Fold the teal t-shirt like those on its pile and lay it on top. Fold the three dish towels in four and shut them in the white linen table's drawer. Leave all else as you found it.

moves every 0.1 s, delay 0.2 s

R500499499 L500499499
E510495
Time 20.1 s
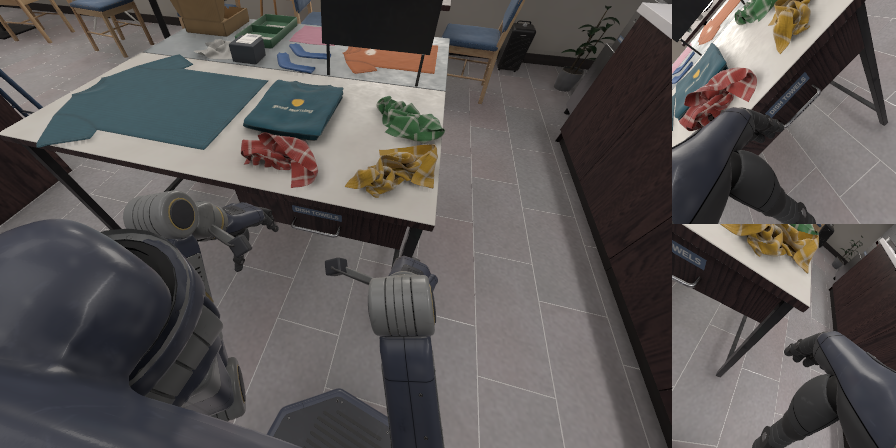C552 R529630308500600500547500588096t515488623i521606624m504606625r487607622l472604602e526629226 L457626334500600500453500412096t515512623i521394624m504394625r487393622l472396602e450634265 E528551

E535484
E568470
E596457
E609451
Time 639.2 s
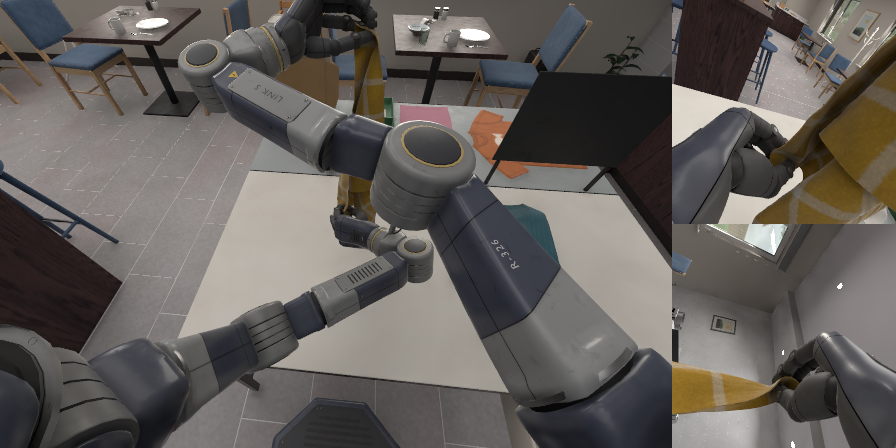C553 R511540372600508499504458591000t516546621i522557625m504554624r487551621l472553609e523552306 L507634365497542590600500504000t517453621i521440625m504445624r488447621l472444609e470621283 E505552

R520500504500493504500 L501490506501516501500
R518500503500492504500 L500491506501515500500
R517499503500492504500e530499505 L500491506500515499500e481506494
R516499502500493505500 L500492506500516500500
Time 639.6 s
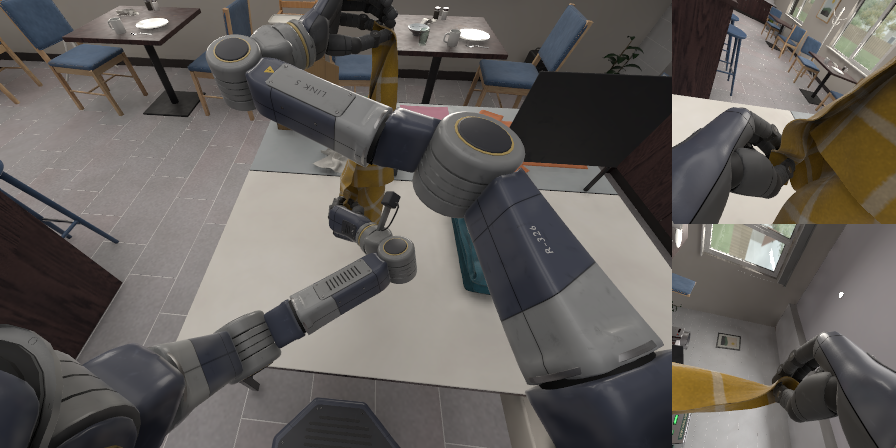C553 R519541375598514510496458591000t516546621i522557625m504554624r487551621l472553609e538553310 L508630368517543589598500481000t517453621i521440625m504445624r488447621l472445609e461625279 E505552

R515499502500493505500 L499493505501515500500
R514500502499493504500 L499494504502514501500
R513499502500494503500 L499494503503514503500
R512499501500496503500 L499495502505512506500
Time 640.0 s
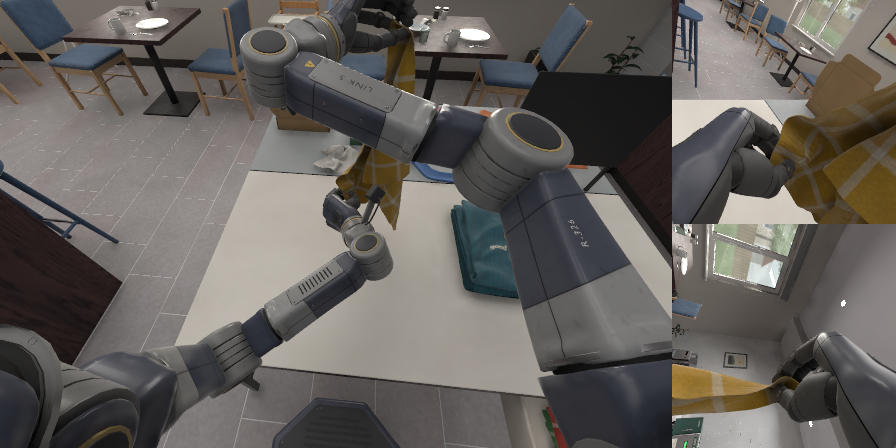C553 R526541377595521522489458590000t516546621i522557625m504554624r487551621l472553609e550553312 L509627371538542582591500458000t517453621i521440625m504445624r488447621l472445609e453628275 E505552

R510499501499497503500 L499496502507511507500
R510498501499498502500 L499496502508510508500
R509498501500498502500 L499497502508510508500
R509498501500497502500 L500497502508510508500
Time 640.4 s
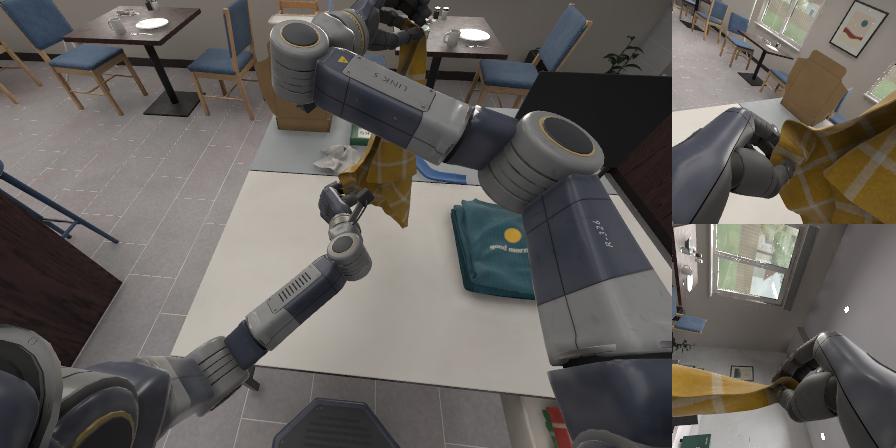C553 R531541379592526529484458589000t516546621i522557625m504554624r487551621l472553609e558554312 L509625372550540577581510442000t517453621i521440625m504445624r488447621l472445609e448630269 E505552

R509499501500497502500 L500497502509510508500
R509499501500498503500 L499497502509510508500
R508498501499498503500 L499497501508510508500
R508498501499498502500 L499497501508510508500
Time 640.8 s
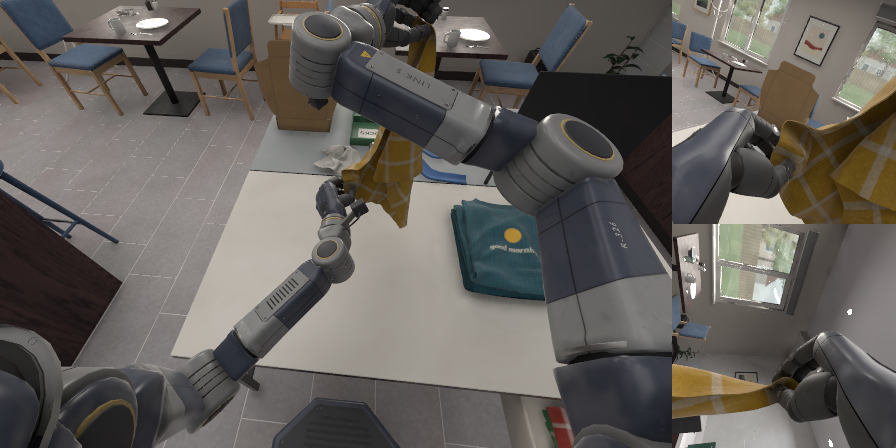C553 R535541380590529532482458589000t516546622i522557625m504554624r487551621l472553609e563555312 L509624374556538574569528433000t517453621i521440625m504445624r488447621l472445609e445632264 E505552

R507498501500497502500 L500497502508510508500
R507498501500497502500 L500498502508510508500
R507498501500498502500 L499498501508511508500
R507498500499498503500e509498498 L499497501508511508500
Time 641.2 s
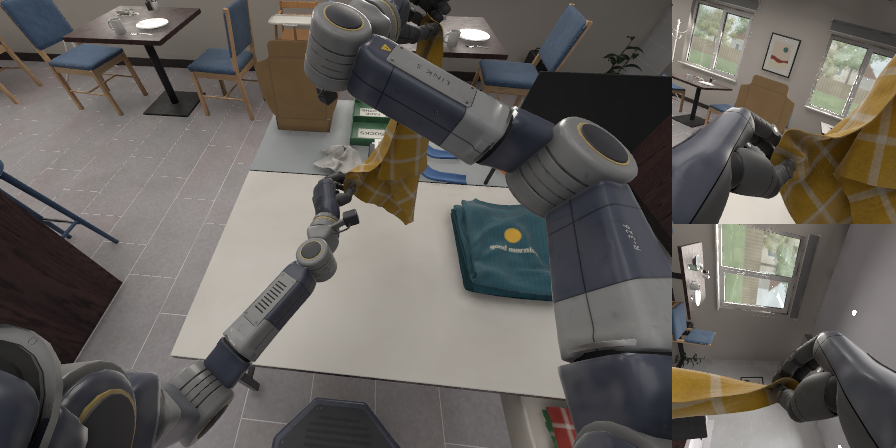C553 R538541382588533535480458589000t516546622i522557625m504554624r487551621l472553609e567555311 L509623375563537569553544428000t517453621i521440625m504445624r488447621l472445609e443632261 E505552

R507498500499497503500 L499496501509510508500
R506498500500498502500 L500496501509510508500e492498506
R506499500500498502500 L500497501508510508500e480494515
R506499500500497502500 L500496502508509508500
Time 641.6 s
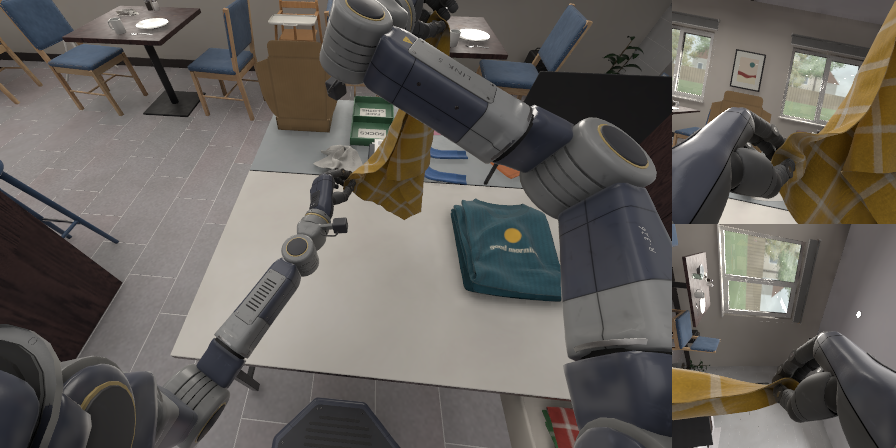C553 R541540383585536538478458588000t516546622i522557625m504554624r487551621l472553609e571555310 L509622376569537563535559427000t517453621i522440625m504445624r488447621l472445609e442632259 E505552

R507498500499498502500 L499496501507510508500
R507498499499498503500 L499497500508510508500
R506498499500498503500 L499498499508510508500
R507499499500497502500 L501497499508511508500
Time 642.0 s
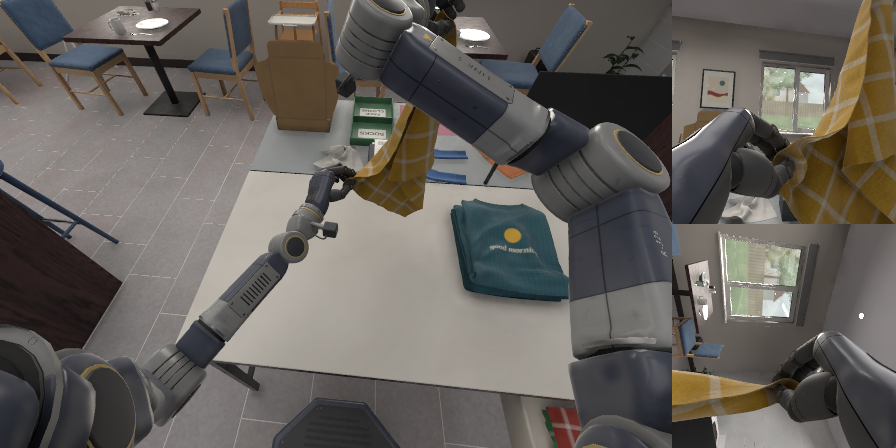C553 R544540383583539540477458588000t516546622i522557625m504554624r487551621l472553609e575556309 L509621377573539557516571431000t517453621i522441625m504445624r488447621l472445609e429628269 E505552

R507499498500497502500 L501495499508511508500
R508499498499498503500 L501495500508511508500
R508498498499498503500 L501495500507510508500
R508499498499497503500 L500494499505508510500
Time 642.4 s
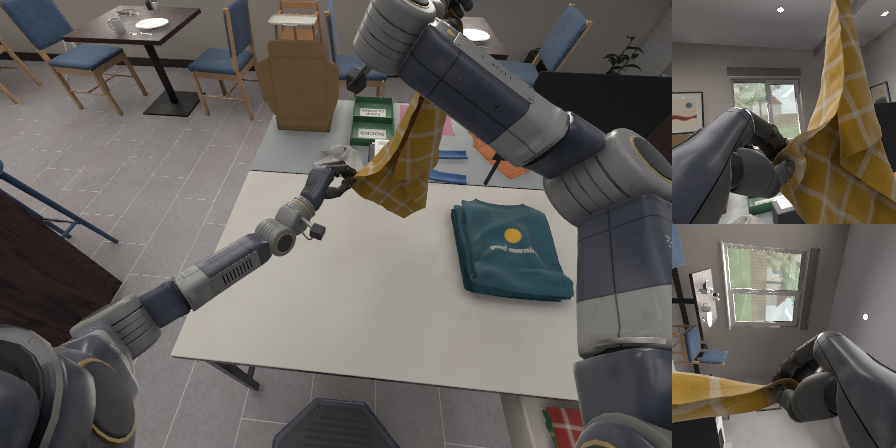C553 R547540384579543544475458587000t516546622i522557625m504554624r487551621l472553609e579557308 L509620377576541550496580440000t517453621i522441625m504445624r488447621l472445609e413612284 E505552

R509500497499497505500 L499492499501505512500
R509500497498497506500 L497491499498503514500
R509501497498497506500 L495490499496502515500
R509503497498497507500 L493490500496501515500
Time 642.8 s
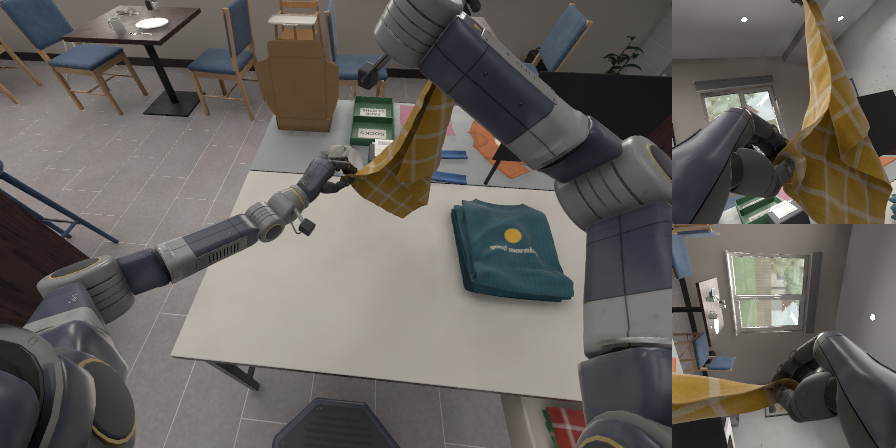C553 R550540383575548546474458587000t516546622i522557625m504554624r487551621l472553609e583559306 L509618377575550544477581447000t517453621i522441625m504445624r488447621l472445609e406599292 E505552

R509505498497497507500 L491489500497501515500
R508505498497497506500 L489489500497502515500
R509505498498497506500 L489489500496502515500
R508504497498497506500 L491490500497501513500
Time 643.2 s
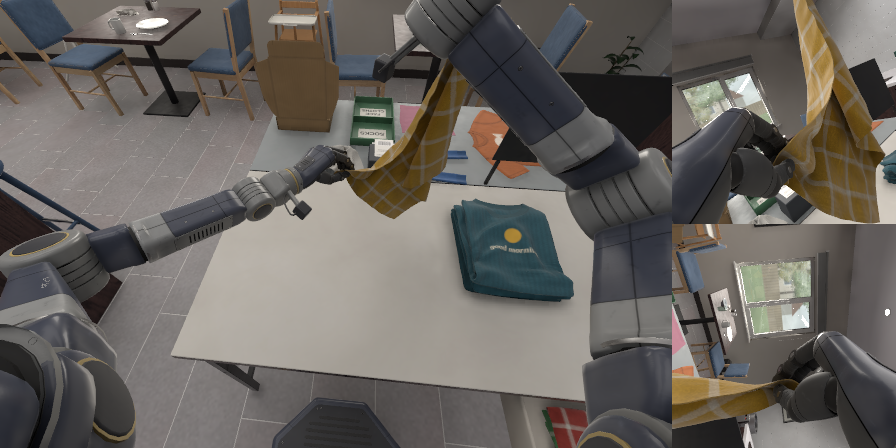C553 R553542383568556547474458587000t516546622i522557625m504554624r487551621l472553609e586561305 L506615377564566540460572443000t517453621i522441625m504445624r488447621l472445609e401586296 E505552

R507503497499498505500 L493492500498501510500
R503501498499499503500 L496495499498501506500
hold
hold
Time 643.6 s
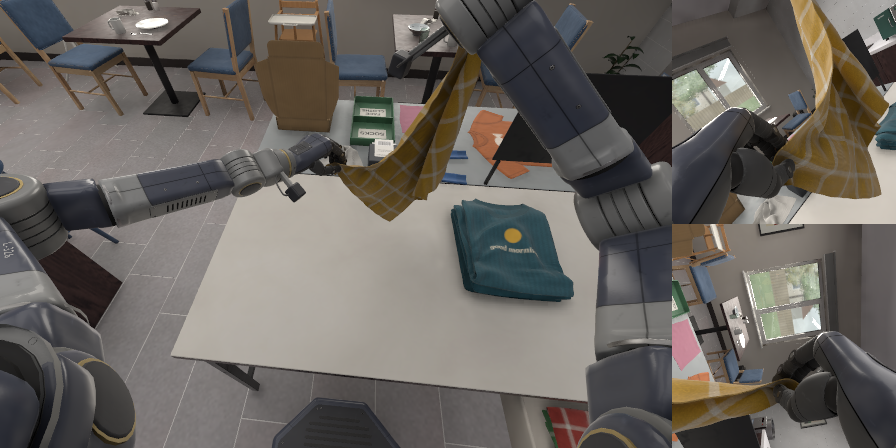C553 R557545383560564548474459587000t516546622i522556625m504554624r487551621l472553609e589564303 L500611378548581534444559441000t517453621i522441625m504445623r488447621l472445609e399565301 E505552

hold
hold
hold
hold
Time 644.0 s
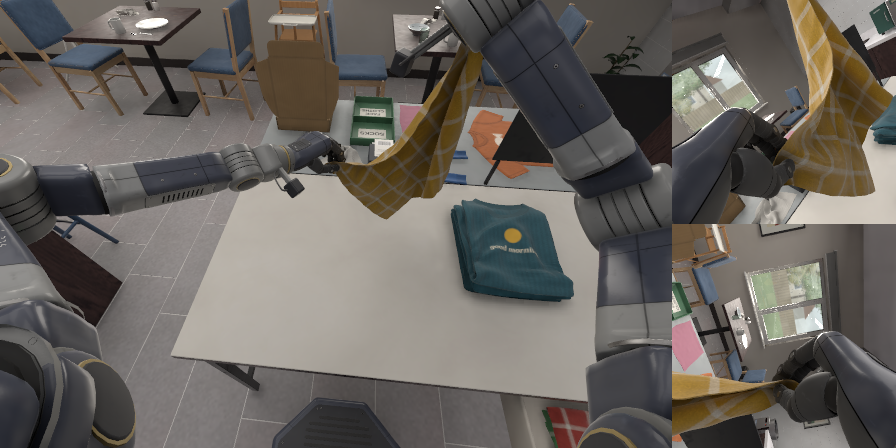C553 R557545383560565547474460588000t516546622i522556625m504554624r487551621l472553609e589564303 L499611378547582533443557441000t517453621i522441625m504445623r488447621l472445609e400560302 E505552

R501500498 L502499498
hold
hold
hold
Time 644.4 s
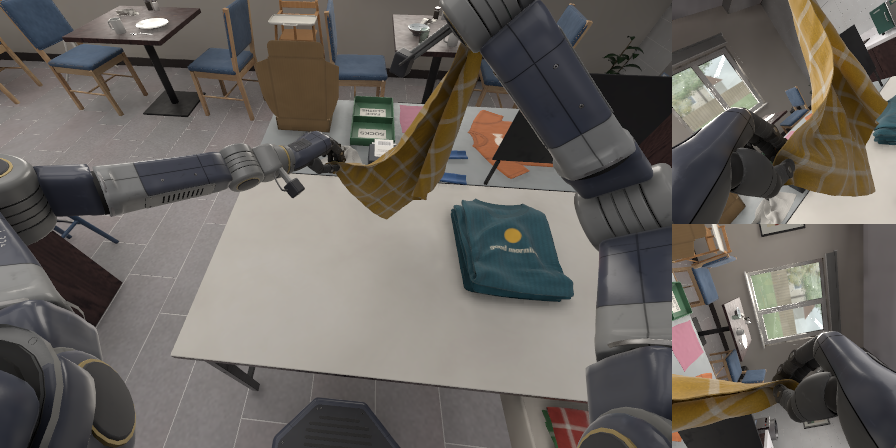C553 R557545383560565547474460588000t516546622i522556625m504554624r487551621l472553609e589564303 L499611378547582533443557441000t517453621i522441625m504445623r488447621l472445609e400561302 E505552

hold
hold
hold
hold
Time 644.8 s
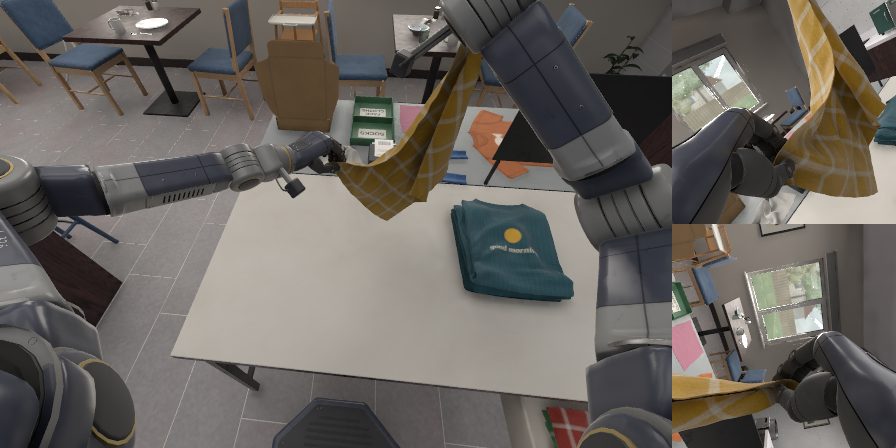C553 R557545383560565547474460588000t516546622i522556625m504554624r487551621l472553609e590564303 L500611378547582533443557441000t517453621i522441625m504445623r488447621l472445609e400561302 E505552

hold
hold
hold
hold
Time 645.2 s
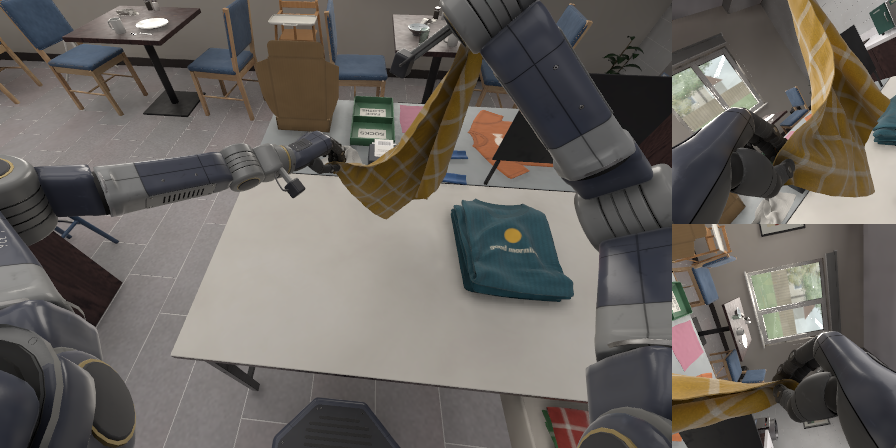C553 R557545383560565547474460588000t516546622i522556625m504554624r487551621l472553609e590564303 L500611378547582533443557441000t517453621i522441625m504445623r488447621l472445609e400561302 E505552

hold
hold
hold
hold
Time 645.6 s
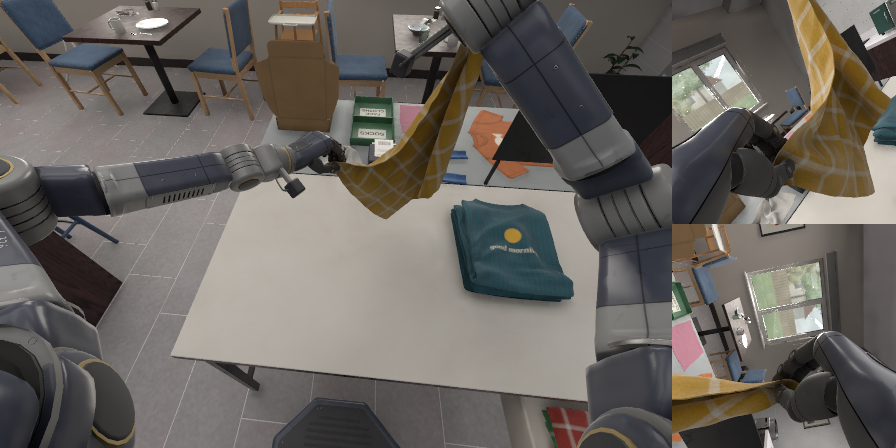C553 R557545383560565547474460588000t516546622i522556625m504554624r487551621l472553609e590564303 L500611378547582533443557441000t517453621i522441625m504445623r488447621l472445609e400561302 E505552

hold
hold
hold
hold
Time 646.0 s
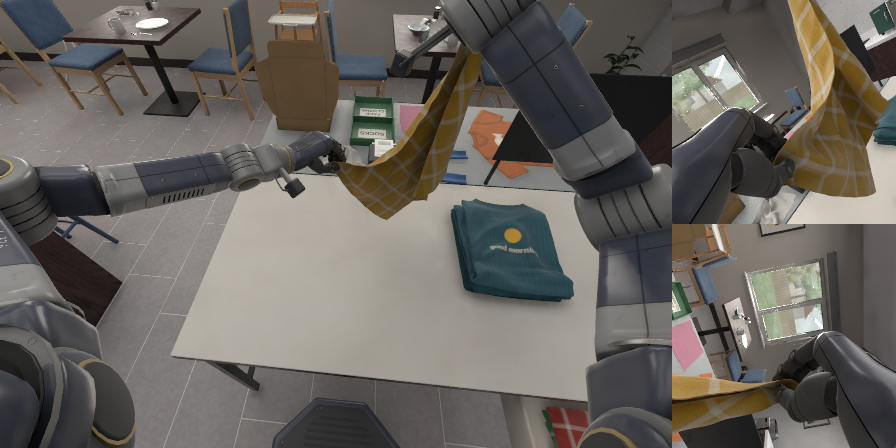C553 R557545383560565547474460588000t516546622i522556625m504554624r487551621l472553609e590564303 L500611378547582533443557441000t517453621i522441625m504445623r488447621l472445609e400561302 E505552

hold
hold
hold
hold
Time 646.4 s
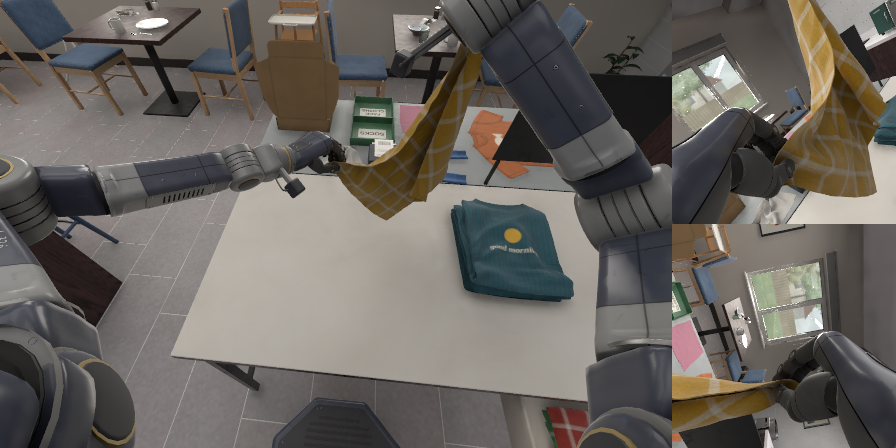C553 R557545383560565547474460588000t516546622i522556625m504554624r487551621l472553609e590564303 L500611378547582533443557441000t517453621i522441625m504445623r488447621l472445609e400561302 E505552

hold
hold
hold
hold
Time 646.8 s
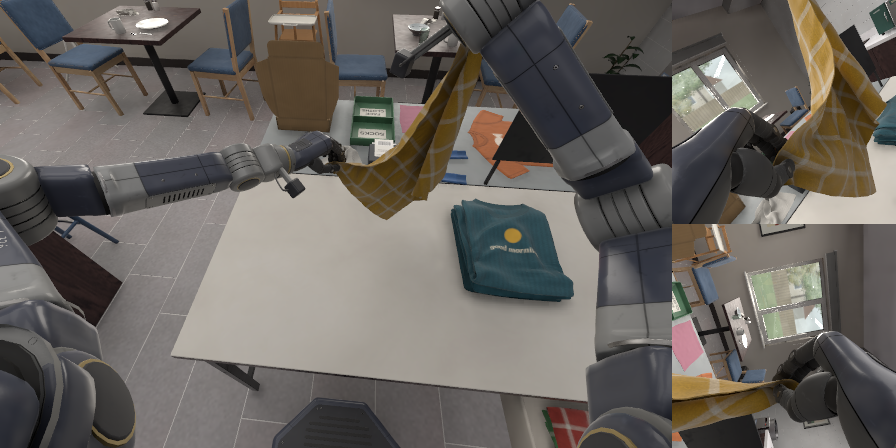C553 R557545383560565547474460588000t516546622i522556625m504554624r487551621l472553609e590564303 L500611378547582533443557441000t517453621i522441625m504445623r488447621l472445609e400561302 E505552

hold
hold
hold
hold
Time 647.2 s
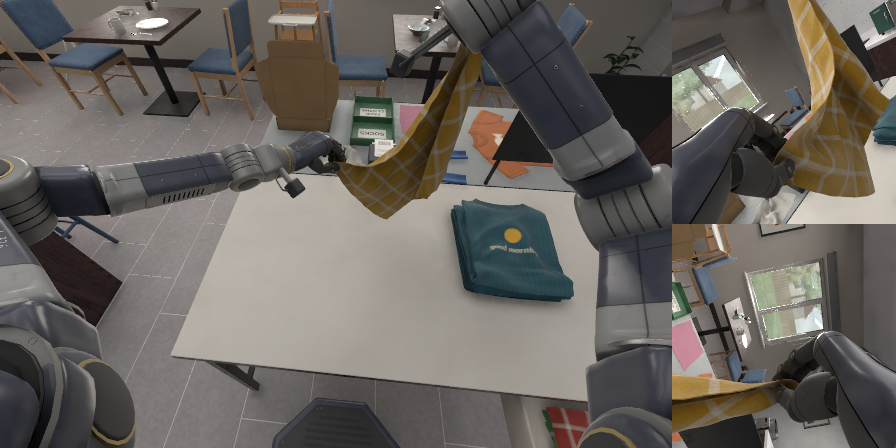C553 R557545383560565547474460588000t516546622i522556625m504554624r487551621l472553609e590564303 L500611378547582533443557441000t517453621i522441625m504445623r488447621l472445609e400561302 E505552

hold
R501502498500499502500 L496496498499497502500
R502506498499498505500e505504497 L491492498498495504500
R504511497498497508500 L485488497497493506500
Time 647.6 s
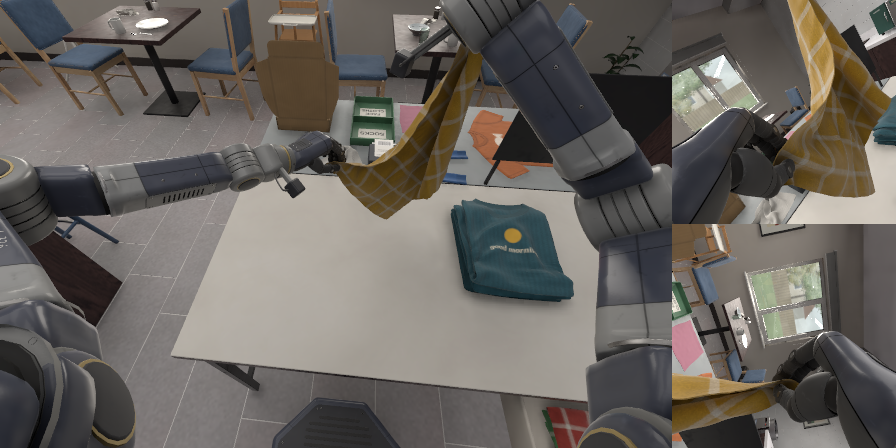C553 R557545383559565548474460588000t516546622i522556625m504554624r487551621l472553609e590564303 L499611378546582533443556440000t517453621i522441625m504445623r488447621l472445609e400561302 E505552

R504514496497497510500 L482485497496491507500
R504516497496496511500 L480483497495490508500
R503517497496496511500 L481483497494490509500
R503518497496496511500 L481483498494490509500
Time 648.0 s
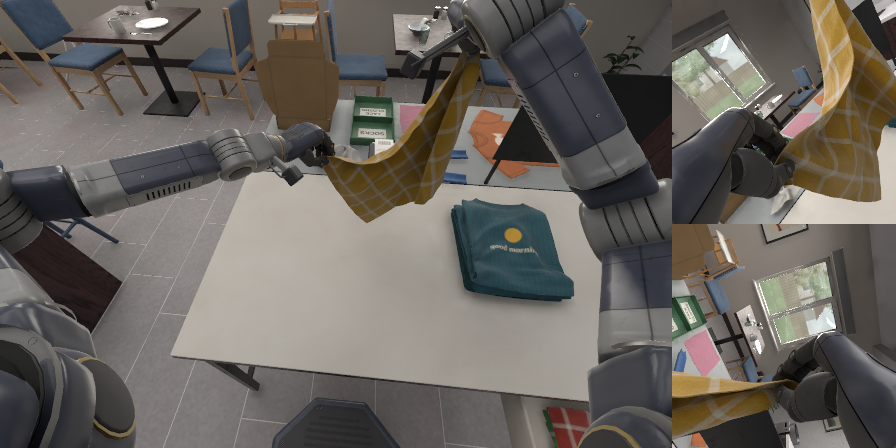C553 R558550382550572547475460588000t516546622i522556625m504554624r487551621l472553609e592568301 L493606377536587534446549432000t517453621i522441625m504445623r488447621l472445609e396561299 E505552

R503518497497497511500 L481483498495490508500
R502518497497497511500 L481482497497489505500
R501519497497497511500 L480482497499487502500
R500519497497497511500 L480482497501486501500
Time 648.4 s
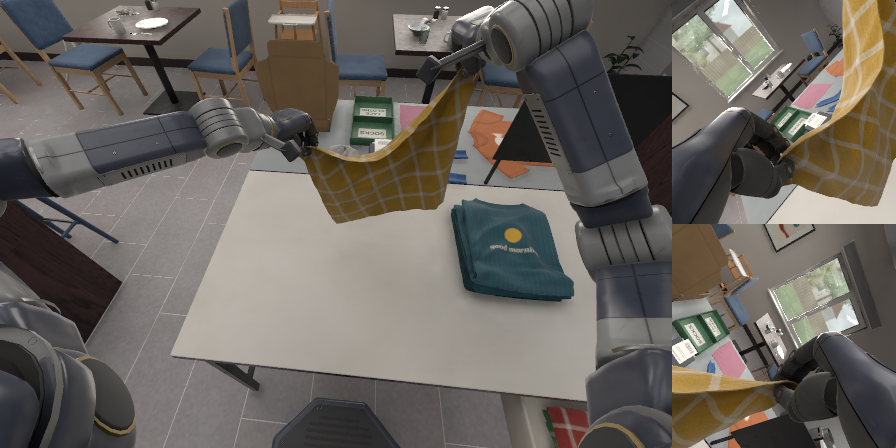C553 R558559381533583545477461589000t516546622i522556625m504554624r487551621l472553609e594576298 L482598377518594530453535419000t517453621i522441625m504445623r488447621l472445609e395550297 E505552

R498519497497497512500 L480482496501486500500
R498520497497497512500e501517491 L481482496501486500500
R498521497497497512500 L481482496501486500500e496500496
R497522497497497512500 L482481496501486500500e497505498
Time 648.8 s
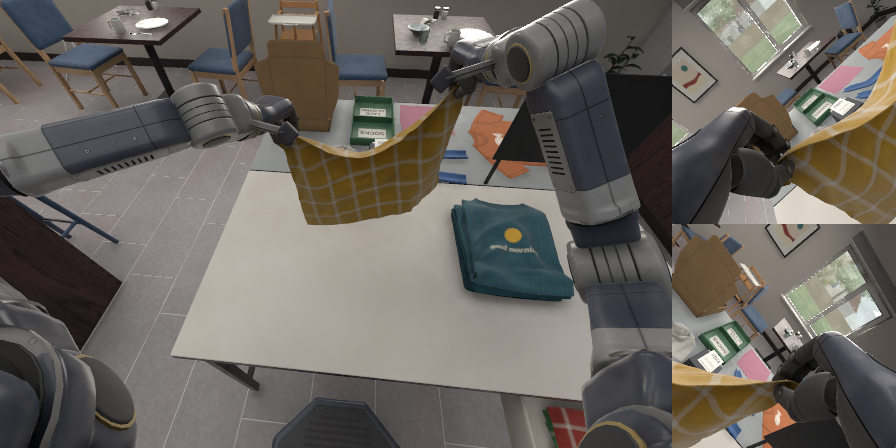C553 R557568381515590542480461590000t516546622i522556625m504554624r487551621l472553609e595585295 L473590376511593534471536411000t517453621i522441625m504445623r488447621l472445609e393547294 E505552

R496521497497497511500 L482482497501487500500e499501499
R496517497498498509500 L485485497501489500500e500499500
R498512497498499506500 L489488497501492500500e501501501
R499506498499499503500 Le502502502
